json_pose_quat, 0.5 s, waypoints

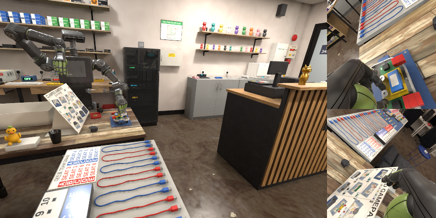R 424 -45 1107, 0 0 -100, 100 0 0, 96, tips 15 -12 123, 21 106 124, 4 106 125, -13 107 122, -28 104 102. L 563 309 805, -1 0 -100, -99 -14 1, 6, tips 11 -32 123, 16 -62 125, 7 -44 64, -10 -41 57, -22 -41 52. Base. Camera 1747 137 1244, -86 40 -32, 41 91 4
{"right": {"position": [0.424, -0.045, 1.107], "rotation": [0.000, 0.707, 0.707, -0.001], "gripper": 0.096, "thumb": [0.015, -0.012, 0.123], "index": [0.021, 0.106, 0.124], "middle": [0.004, 0.106, 0.125], "ring": [-0.013, 0.107, 0.122], "little": [-0.028, 0.104, 0.102]}, "left": {"position": [0.563, 0.309, 0.805], "rotation": [0.003, 0.754, -0.657, -0.006], "gripper": 0.006, "thumb": [0.011, -0.032, 0.123], "index": [0.016, -0.062, 0.125], "middle": [0.007, -0.044, 0.064], "ring": [-0.010, -0.041, 0.057], "little": [-0.022, -0.041, 0.052]}, "base": [0.000, 0.000, 0.000]}

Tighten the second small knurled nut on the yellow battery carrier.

{"right": {"position": [0.424, -0.044, 1.107]}, "left": {"position": [0.564, 0.309, 0.804], "rotation": [0.000, 0.524, -0.852, -0.003], "gripper": 0.001, "thumb": [0.015, -0.035, 0.124], "index": [0.016, -0.060, 0.125], "middle": [0.006, -0.044, 0.074], "ring": [-0.010, -0.040, 0.066], "little": [-0.021, -0.039, 0.060]}}
